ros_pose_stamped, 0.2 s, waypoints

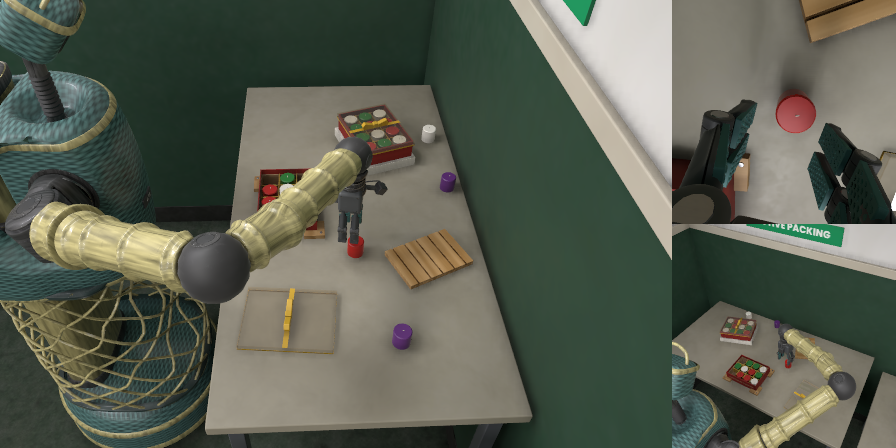R 727 -57 85, 0 0 -100, -13 -99 0, 62. Base. Camera 698 -1057 1098, -1 71 -71, 100 2 1
pose: {position: {x: 0.7267, y: -0.0569, z: 0.0854}, orientation: {x: -0.998, y: 0.064, z: 0.000, w: 0.002}}
gripper: {position: 0.0616}
base: {forward: 0.0000, left: 0.0000, turn_left: 0.000}

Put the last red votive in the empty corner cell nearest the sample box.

pose: {position: {x: 0.7428, y: -0.0666, z: 0.0834}, orientation: {x: -0.998, y: 0.064, z: -0.005, w: 0.000}}
base: {forward: 0.0007, left: 0.0000, turn_left: 0.000}
